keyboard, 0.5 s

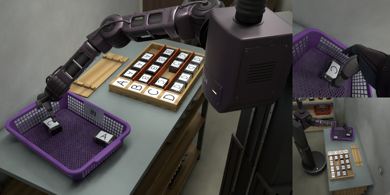R -374 833 984, -5 100 -3, -68 -2 73, 81, tips 12 -15 101, 18 91 103, 4 95 103, -11 95 99, -23 92 83. Base. Camera 924, 0 61 79, 100 -1 0

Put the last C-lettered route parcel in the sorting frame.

> d1 f13 little 0 0 1
